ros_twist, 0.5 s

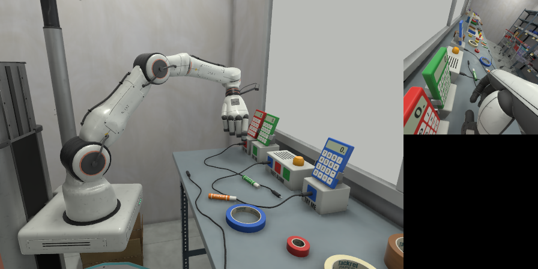R 599 292 87, 12 0 -99, -10 -99 -1, 9, tips 24 45 154, 25 89 156, 9 62 104, -14 57 92, -31 57 80. Base. Camera 381 -712 401, 4 96 -27, 100 -4 0

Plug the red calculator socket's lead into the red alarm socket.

twist: {linear: {x: 0.021, y: -0.223, z: 0.007}, angular: {x: -0.01, y: 0.01, z: -0.60}}
gripper: {position: 0.008}
thumb: {thumb_x: 0.000, thumb_y: 0.000, thumb_z: 0.000}
index: {index_x: 0.001, index_y: -0.003, index_z: 0.000}
middle: {middle_x: 0.001, middle_y: -0.001, middle_z: 0.002}
ring: {ring_x: 0.000, ring_y: 0.000, ring_z: 0.002}
little: {little_x: -0.001, little_y: 0.000, little_z: 0.003}
cmd_vel: {linear: {x: 0.000, y: 0.000}, angular: {z: 0.000}}
